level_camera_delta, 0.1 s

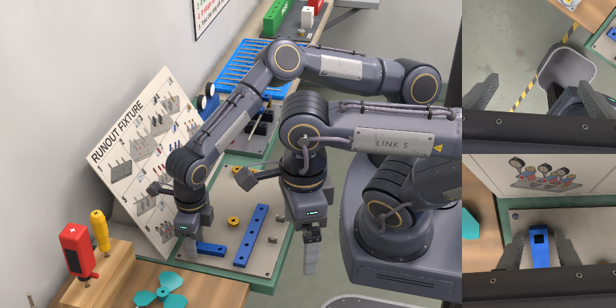R -120 953 946, 0 100 0, 25 0 97, 42. L 82 665 666, 0 100 0, -15 0 99, 110. Base. Camera 1775, -2 59 80, 100 4 0

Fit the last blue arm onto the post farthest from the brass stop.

R500500500500500500462 B500500500
